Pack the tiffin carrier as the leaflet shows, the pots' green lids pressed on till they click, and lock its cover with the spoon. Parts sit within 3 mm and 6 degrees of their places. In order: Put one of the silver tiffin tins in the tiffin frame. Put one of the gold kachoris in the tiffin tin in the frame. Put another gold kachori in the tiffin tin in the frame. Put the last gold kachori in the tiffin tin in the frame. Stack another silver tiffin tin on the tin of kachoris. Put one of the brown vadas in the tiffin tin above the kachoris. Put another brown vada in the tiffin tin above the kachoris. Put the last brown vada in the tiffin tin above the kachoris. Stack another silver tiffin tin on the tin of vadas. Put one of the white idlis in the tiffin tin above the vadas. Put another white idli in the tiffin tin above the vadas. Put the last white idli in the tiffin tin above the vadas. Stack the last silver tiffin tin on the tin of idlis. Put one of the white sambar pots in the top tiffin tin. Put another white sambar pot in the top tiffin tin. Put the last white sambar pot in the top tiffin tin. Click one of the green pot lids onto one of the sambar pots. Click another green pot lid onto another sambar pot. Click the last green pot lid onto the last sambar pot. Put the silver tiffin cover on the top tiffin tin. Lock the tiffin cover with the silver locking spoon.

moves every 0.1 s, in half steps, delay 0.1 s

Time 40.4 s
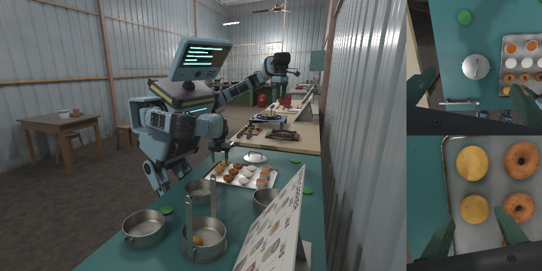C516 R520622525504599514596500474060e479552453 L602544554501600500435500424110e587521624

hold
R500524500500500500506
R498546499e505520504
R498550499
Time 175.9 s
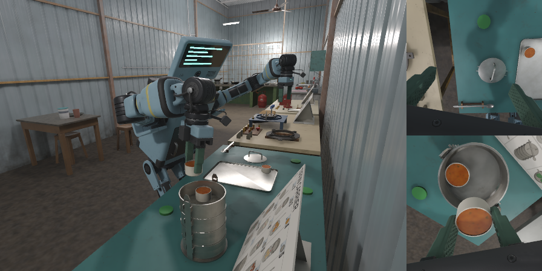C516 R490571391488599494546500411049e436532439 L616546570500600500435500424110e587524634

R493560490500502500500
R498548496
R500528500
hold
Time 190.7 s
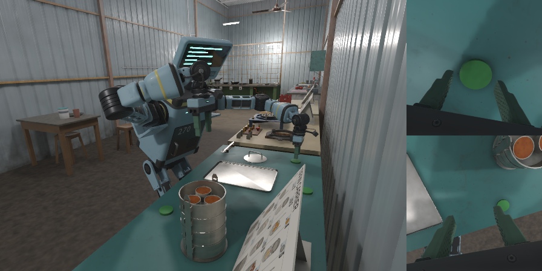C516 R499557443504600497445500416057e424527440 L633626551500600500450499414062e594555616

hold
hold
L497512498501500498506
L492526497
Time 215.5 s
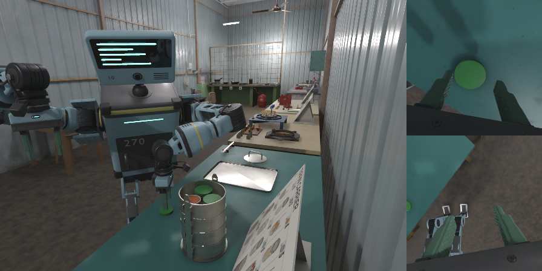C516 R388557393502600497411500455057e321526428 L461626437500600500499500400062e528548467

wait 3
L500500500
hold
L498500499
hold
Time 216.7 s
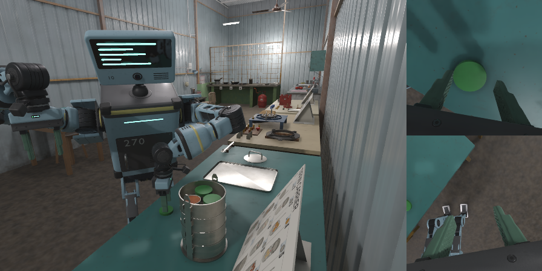C516 R388557393502600497411500455057e321526428 L460628437500600500499500400062e528550466

L496530505
L500518500
L500506500
hold
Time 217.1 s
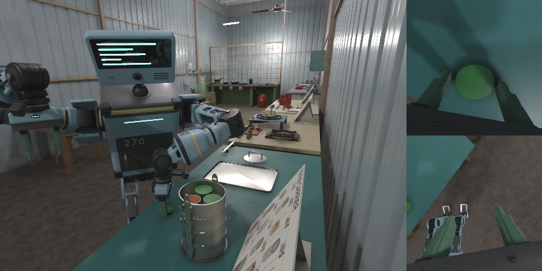C516 R388557393502600497411500455057e321526428 L459633438500600500499500400068e527553466

hold
hold
L500500500500500500472
hold
hold
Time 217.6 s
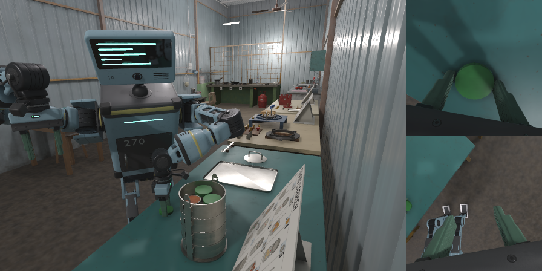C516 R388557393502600497411500455057e321526428 L459634438500600500499500400055e527553466

hold
L500496500
L500478500499498502500
L501454498499496502500
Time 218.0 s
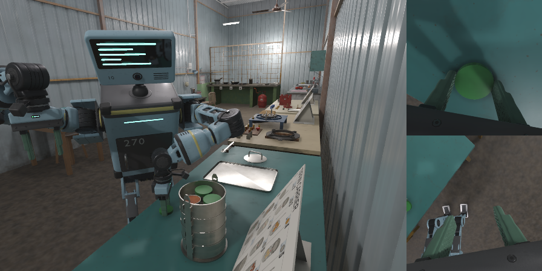C516 R388557393502600497411500455057e321526428 L459633438500600500499500400055e527553466

L501428498500494500500
L500408500501494498500e508442509
L500400500501494498500e503436510
L501400498500492500500e505442514
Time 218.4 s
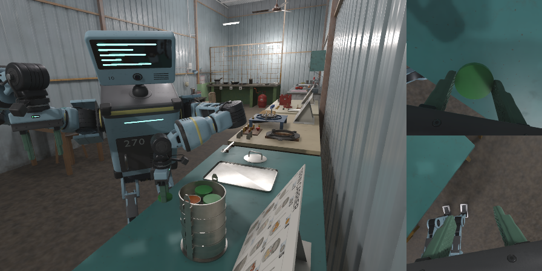C516 R388557393502600497411500455057e321527428 L459616438500600500503500400055e529544467

L506400492502490501500
L514404485502490501500
L524410468500488500500
L534424451500484500500
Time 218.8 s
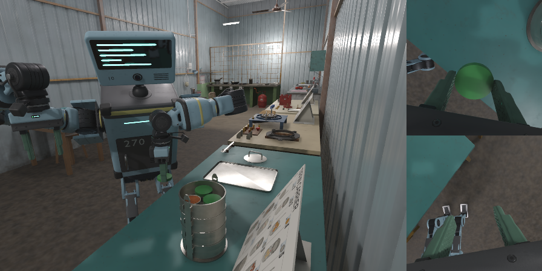C516 R388557393502600497411500455057e321527428 L461594436499600500511500401055e530533471

L545442436501482498500
L554458428500482500500
L557474423500482500500e494494498
L560484420498482499500e488494493
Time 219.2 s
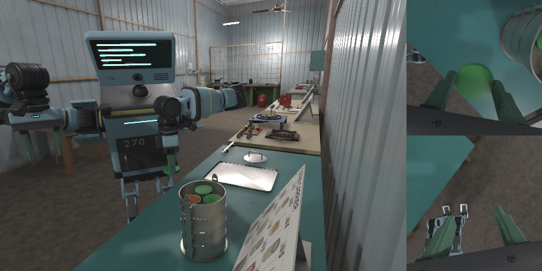C516 R388557393502600497411500455057e321527428 L472582422499600501524501403055e531529473

L560488420498482499500
L560490420498482499500
L559490421498484499500
L555490423498484499500
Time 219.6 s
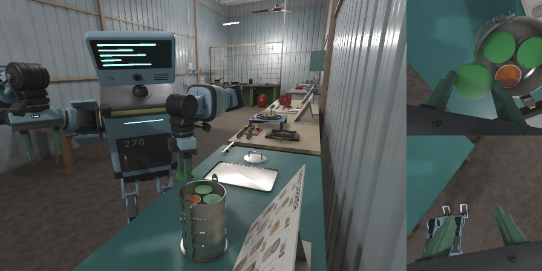C516 R388557393502600497411500455057e321527428 L485579404499600500537501407055e527529470

L541494441498488499500
L527496460500492497500
L514498481
L504500495500498500500
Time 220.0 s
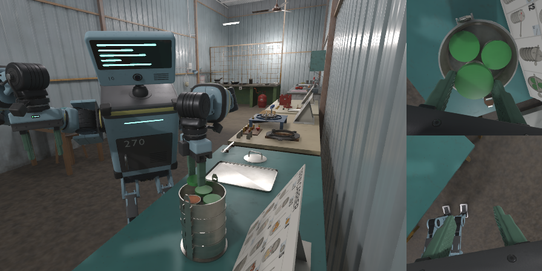C516 R388557393502600497411500455057e321527428 L493577393500600500545500410055e520531465

hold
hold
L488520493
L478540489
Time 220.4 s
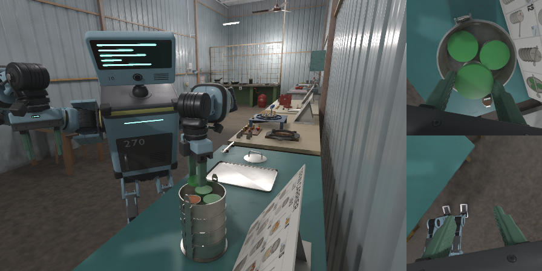C516 R388557393502600497411500455057e321527428 L493578392499600500545500411055e519531465

L478550489
L486546492498502499500
L495540496
L500532500
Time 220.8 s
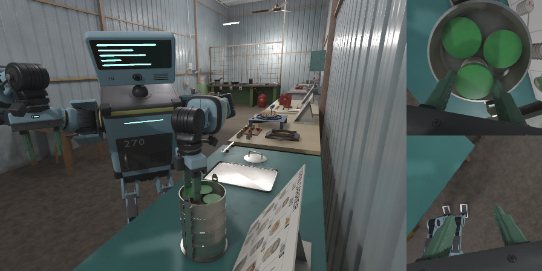C516 R388557393502600497411500455057e321527428 L489588390500600500544500410055e517536463

L500524500
L500522500
L500520500
L500528500
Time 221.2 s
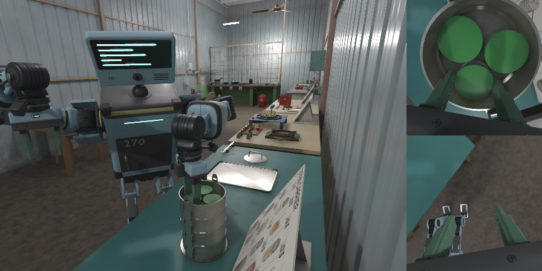C516 R388557394502600497411500455057e321527428 L489592390500600499544500410055e518538462

hold
hold
L500514500
L500506500
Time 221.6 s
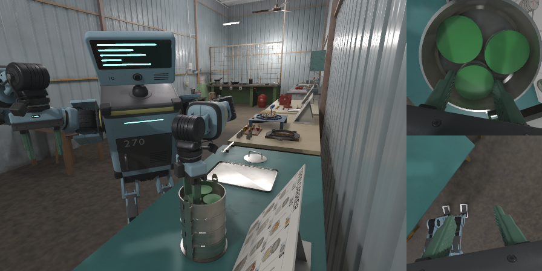C516 R388557394502600497411500455057e321527428 L489592390500600499544499410055e518539462

L500504500
hold
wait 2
L500500500500500500500
hold
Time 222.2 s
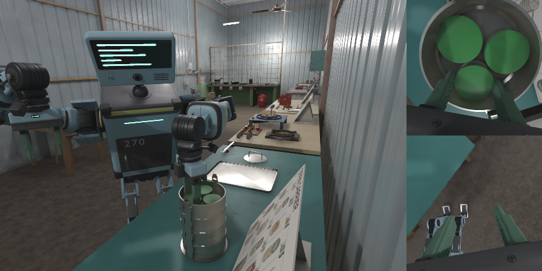C516 R388557393502600497411500455057e321527428 L489592390500600499544500410055e518539462

hold
hold
L500500500500500500510
L500500500500500500507
hold
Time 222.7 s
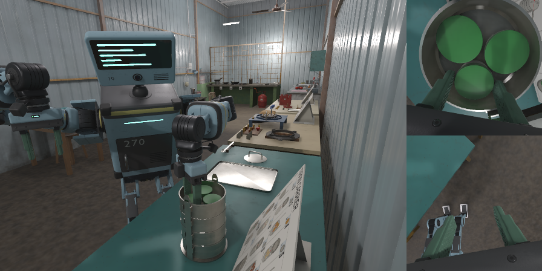C516 R388557393502600497411500455057e321527428 L489592390500600499544500410062e518538462

hold
hold
L500486500
L500468500
L513458510
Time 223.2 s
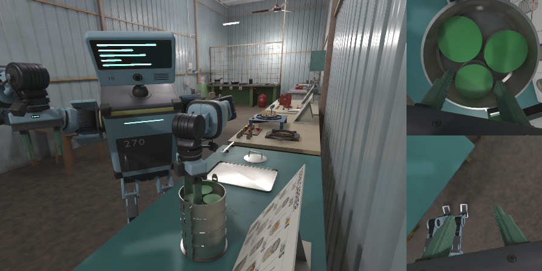C516 R388557393502600497411500455057e321527428 L489590390500600499544499410062e518538463

L531460526
L555460543
L573462559
L581466565
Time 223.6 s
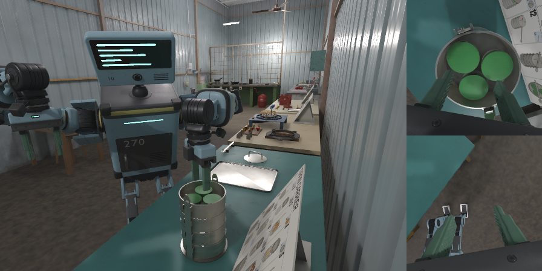C516 R388557393502600497411501455057e321527428 L498581397500600499544499410062e525533468

L581468568
L581468568503500500500
L583470567
L583470567e552486571
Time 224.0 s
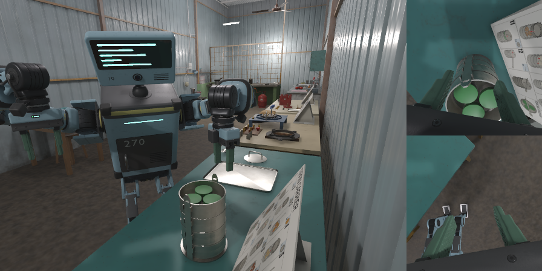C516 R388557393502600497411501455057e321527428 L516574412500600499544499410062e542530482

L583470567
L581470568
L581470568
L583470567
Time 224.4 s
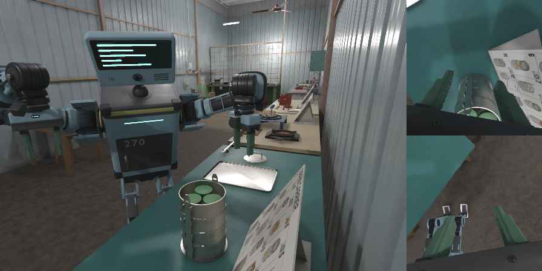C516 R388557393502600497411501455057e321527428 L534567427500600500544500410062e553529498

L583470567
L581472565
L579472564e519502559
L563476552e513500547
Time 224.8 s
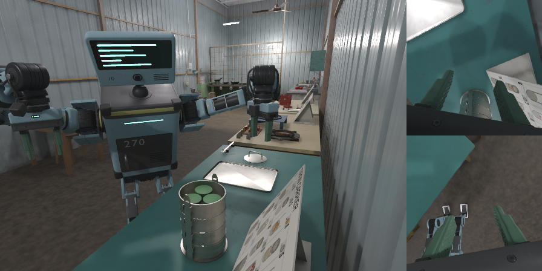C516 R388557393502600497411501455057e321527428 L552561441500600500544500410062e560530513

L545482536e507500530
L524492518
L508500506
hold
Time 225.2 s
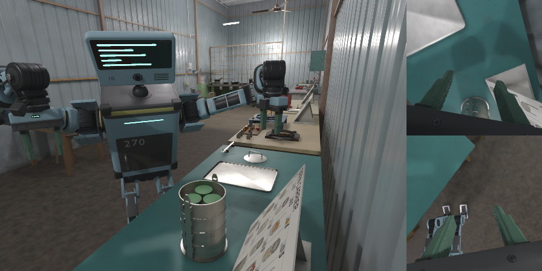C516 R388557393502600497411500455057e321527428 L561557448500600500544500410062e562530521

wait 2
B499502503
B496506511
L502500501 B492511520
B488515529
